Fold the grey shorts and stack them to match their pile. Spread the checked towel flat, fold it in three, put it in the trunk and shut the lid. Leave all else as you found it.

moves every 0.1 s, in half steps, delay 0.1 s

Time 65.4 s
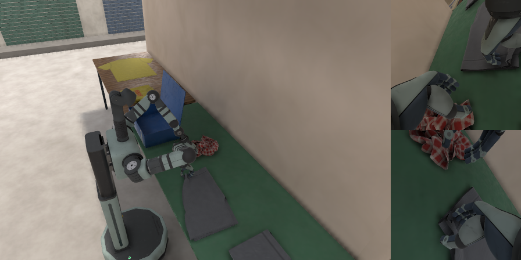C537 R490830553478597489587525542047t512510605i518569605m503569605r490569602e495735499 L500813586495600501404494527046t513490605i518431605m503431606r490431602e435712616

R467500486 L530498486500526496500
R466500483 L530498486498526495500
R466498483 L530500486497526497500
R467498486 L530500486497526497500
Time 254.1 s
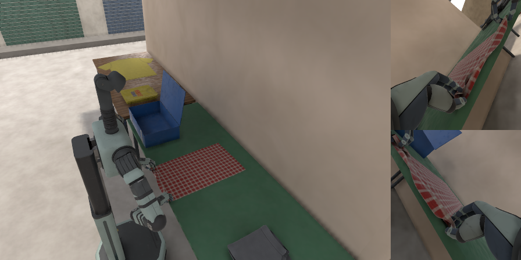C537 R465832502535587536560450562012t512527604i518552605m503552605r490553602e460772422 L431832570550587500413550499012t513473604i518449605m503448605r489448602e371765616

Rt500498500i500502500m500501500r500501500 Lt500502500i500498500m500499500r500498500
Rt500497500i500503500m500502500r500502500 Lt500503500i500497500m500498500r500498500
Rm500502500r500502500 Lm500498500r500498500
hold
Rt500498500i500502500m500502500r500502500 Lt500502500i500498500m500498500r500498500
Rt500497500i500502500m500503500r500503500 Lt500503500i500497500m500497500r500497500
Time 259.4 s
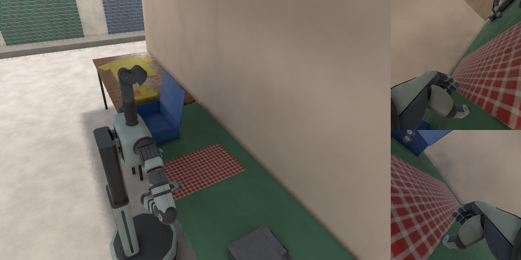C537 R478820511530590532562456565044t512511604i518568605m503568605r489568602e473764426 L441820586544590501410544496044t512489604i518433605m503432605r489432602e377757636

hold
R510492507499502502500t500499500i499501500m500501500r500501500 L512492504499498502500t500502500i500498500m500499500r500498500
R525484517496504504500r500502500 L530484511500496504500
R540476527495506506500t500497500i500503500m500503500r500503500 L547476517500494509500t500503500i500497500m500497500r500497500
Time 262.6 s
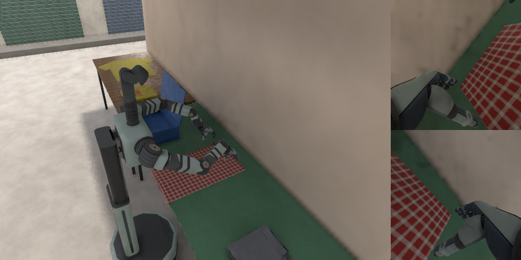C537 R570805570500600500589500545081t513490603i517588605m503588605r489590602e514750496 L536805626501600500410500456081t513510603i517414605m503411605r489410602e448734631

L507498504502500501500t500501500
R499498497 L500496500
L497498496500500500500
hold
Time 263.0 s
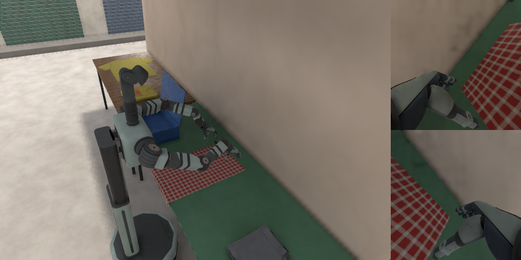C537 R571805570500600500590500544081t513489603i517588605m503589605r489590602e514749498 L537805627500600500410500456081t513511603i517413605m503411605r489410602e450734630

R497502496 L498502499
R497510496e499508506 L497510501e504514496
R496524498e499524506 L496524498e504528496
R498538499e498538508 L496538498e504542496
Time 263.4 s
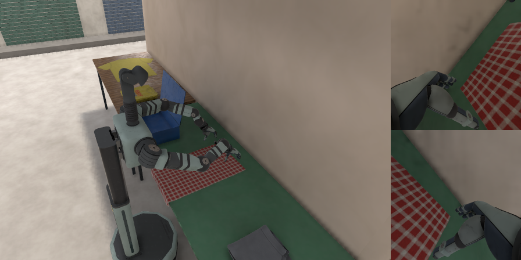C537 R571807570500600500590500544081t513489603i517588605m503589605r489590602e514752498 L537807627500600500410500456081t513511603i517413605m503411605r489410602e450736630

R498550499e498544508 L498550499e505550494
R498552499e498544508 L498552499e505550494
R496544498e499542506 L498546499e505546494
R496540498e499540506 L498540499e504544496
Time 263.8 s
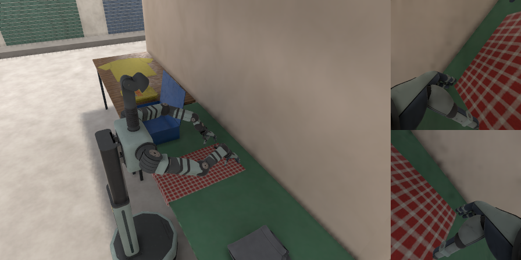C537 R571818570500600500590500544081t513489603i517588605m503589605r489590602e513762498 L538818627500600500410500456081t513511603i517413605m503411605r489410602e450746629

R497538496e499540506 L496538498e504544496
R497536496e499540506 L496538498e504542496
R498536499e499538506 L496536498e504542496
R498532499e501536507 L498532499e504538496
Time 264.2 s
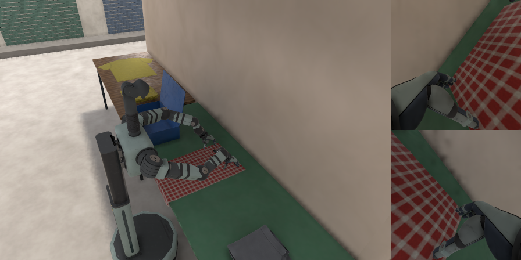C537 R571826570500600500590500544081t513489603i517588605m503589605r489590602e513768498 L537826627500600500410500456081t513511603i517413605m503411605r489410602e450753629

R498522499e502530505 L498522499e504532497
hold
R497498496
hold
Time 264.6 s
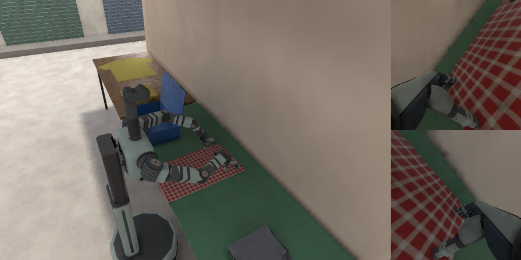C537 R571829570500600500590500544081t513489603i517588605m503589605r489590602e514774498 L538830627500600500410500456081t513511603i517413605m503411605r489410602e450759630

hold
hold
R498504499 L499504497
R498508499 L499510497
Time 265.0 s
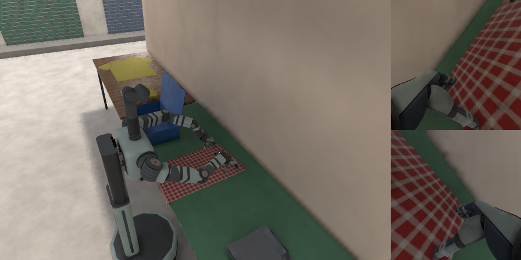C537 R571830570500600500590500544081t513489603i517588605m503589605r489590602e514774498 L537830627500600500410500456081t513511603i517413605m503411605r489410602e450759630

R496512498 L496512498
R496512498 L496512498
R496510498 L498510499
R498508499 L498510499
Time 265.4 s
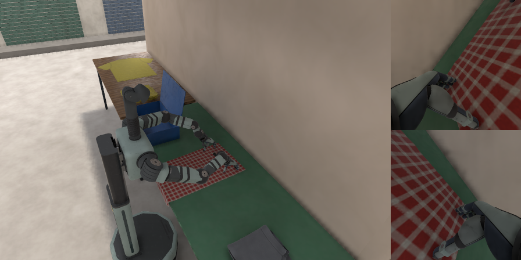C537 R571833570500600500590500544081t513489603i517588605m503589605r489590602e513775498 L538833627500600500410500456081t513511603i517413605m503411605r489410602e450760629

R498506499
hold
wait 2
L499502497
Le512480493
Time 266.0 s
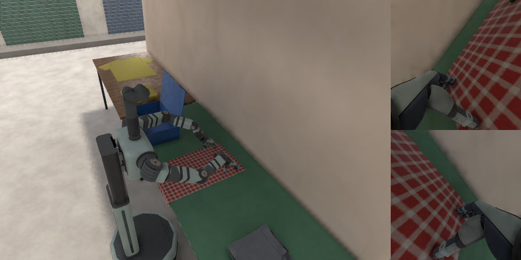C537 R571833570500600500590500544081t513489603i517588605m503589605r489590602e513775498 L537833627500600500410501456081t513511603i517413605m503410605r489410602e450761629

Rm501501500 L498502499499500502500e521464488
Le522462486
Le521466486
Le519466485
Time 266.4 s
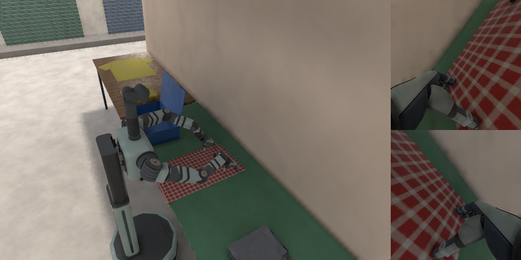C537 R571833570500600500590499544081t513489603i517588605m503590605r489590602e513775498 L538833627500600500410501456081t513511603i517413605m503410605r489410602e454753627

Le524466478
Le521466479
Le523470476
Rm500499500 L496502498e525472472
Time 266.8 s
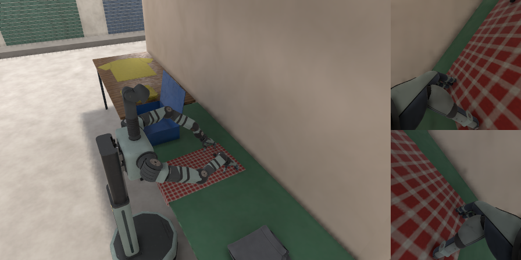C537 R571833570500600500590499544081t513489603i517588605m504590605r489590602e513775498 L538833627501600500410501456081t513511603i517413605m503410605r489410602e457745624

L496502500e521470470
L496502500499498502500e522476469
L497502501m501500501e520480468
R498500499 L499502502e519490471
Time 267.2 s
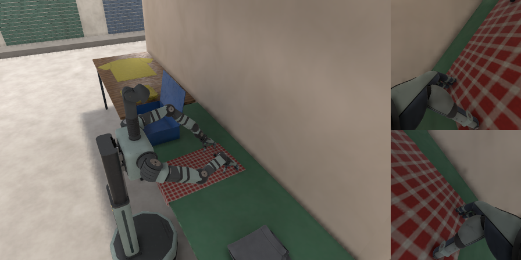C537 R571833570500600500590500544081t513489603i517588605m504590605r489590602e513775499 L538833627500600500410501456081t513511603i517413605m503410605r489410602e460740620

R503502499 L501502503e513496478
R506502501m500499501 L504504502
R508502502499502502500 L508504502499502502500m499500500
R508502502 L512504504
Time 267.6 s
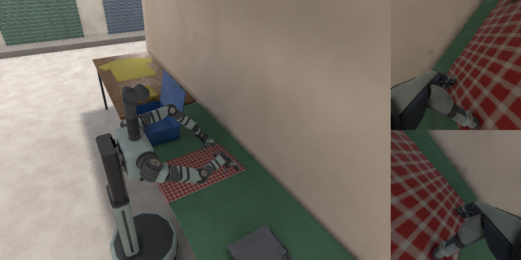C537 R572833570501600500590499544081t513489603i517588605m504589605r489590602e513775500 L539833627501600501410501456081t513511603i517413605m504411606r489410602e463738615

R511502501500502500500 L514504503499502502500
R513504500500502500500m499502500 L516504504499502502500
R514504498 L517504502
R514502498499502502500 L520504501499502502500m500498500
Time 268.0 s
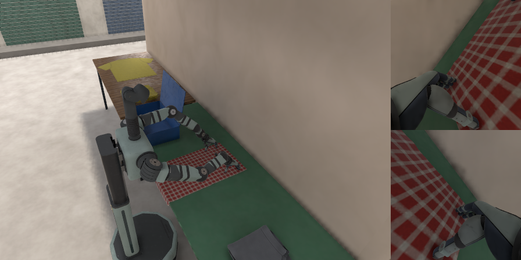C537 R575833571501600501590499543081t513489603i517588605m504589605r489590602e513773503 L542833628500600501410501457081t513511603i517413605m503411605r489410602e465741613

R514502498m500502500 L520504501497504501500
R515502496499504502500m500502500 L520504501
R515502496 L522504500499502502500
R516502495 L523504498
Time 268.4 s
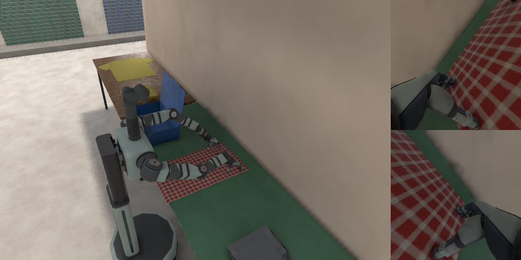C537 R578833571500600500591499542081t513489603i517588605m503590605r489590602e512771505 L546833629500600500409500458081t513511603i517413605m503411605r489410602e466743612

R517502493500502500500 L523504498499502502500m501499500
R517502493 L523504498
R515502492499502502500 L522504495499502502500
R511502492499502502500 L520504496
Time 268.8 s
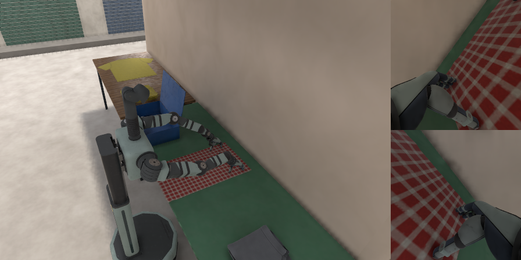C537 R582834571501600500591499541081t513489603i517588605m504590605r489590602e512769510 L551833629500600500409500459081t513511603i517413605m503410605r489410602e468749607

R506502492m499500500 L513504495500502500500
R502502492 L506504496
L500502496499502502500
Rm499499501
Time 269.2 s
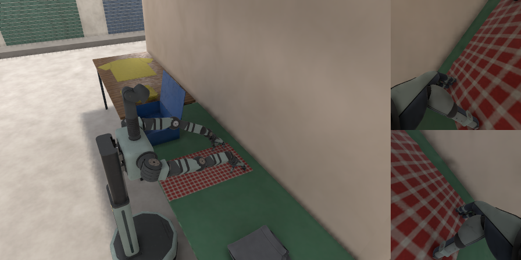C537 R584834570501600500592499540081t513489603i517588605m503590605r489590602e510766515 L556833629501600501408501460081t513511603i517413605m503410605r489410602e469756602

hold
R495502493499502502500
R495498493 L495498497m501500501
R495486493m500499500e499486502 L495486497e500496496
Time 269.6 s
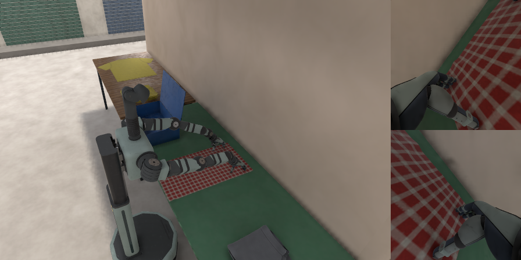C537 R585833570501600500592499540081t513489603i517588605m503590605r489590602e510766515 L556833628500600501408501460081t513511603i517413605m503409605r489410602e469756602

R495468493e500470500 L495468497e500480496
R494450495e501456498 L495450497m500501500e501460498
R491444496e503456495 L492444498e500454500
R491450496e501458498 L492450498e501464498
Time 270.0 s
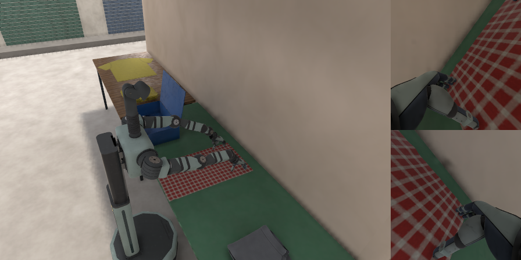C537 R585827570500600500592500539081t513489603i517588605m503589605r489590602e511758513 L556826628500600500408500461081t513511603i517413605m504410606r489410602e469747603

R491456496e498458504 L494458499e499472497
R493460496e497458505 L494462499e500474496
R495458497e496458507 L494458499e500472496
R493456496e496456507 L494456499e500470496
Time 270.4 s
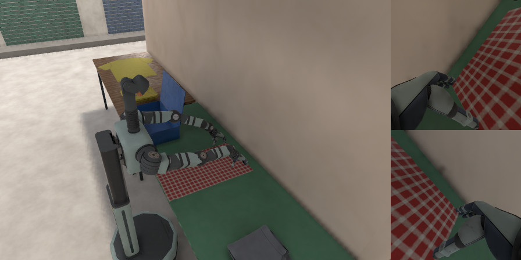C537 R585818570500600500592500539081t513489603i517588605m503589605r489590602e511750513 L556818628500600500408500461081t513511603i517413605m504410606r489410602e469738603

R493456496e496456507 L492456498e500470496
R494460495e494456513 L493462496e500478491
R492476494e491462518 L495474497e499492488
R493488496
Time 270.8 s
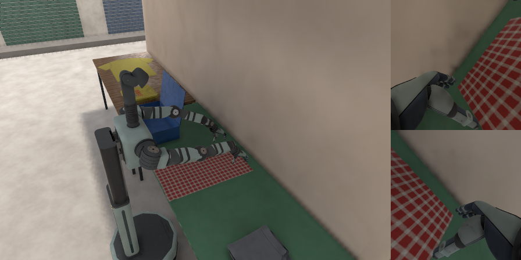C537 R585810570500600500592500539081t513489603i517588605m503589605r489590602e511743513 L556810628500600500408500460081t513511603i517413605m504410606r489410602e469732603

hold
hold
hold
hold
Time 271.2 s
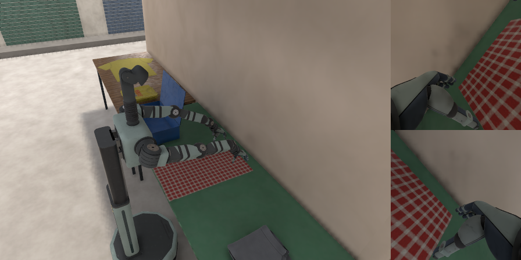C537 R585809570500600500592500539081t513489603i517588605m503589605r489590602e510741515 L556809628500600500408500461081t513511603i517413605m504410606r489410602e469732602

B498500500
B488500500
B473500499
B459501499
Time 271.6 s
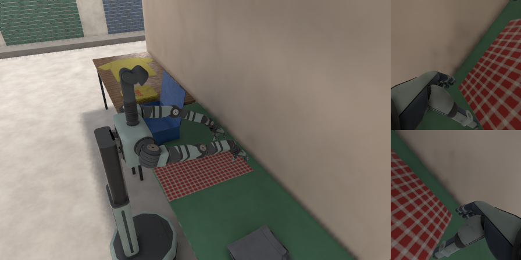C537 R583810569499600499592501539081t513489603i517588605m503589605r489590602e506741512 L554810627499600500408499461081t513511603i517413605m504410606r489410602e465731600

R479486488 B448501499
B442501499
L486494497 B441500499
R490498493 L491500500 B446500499
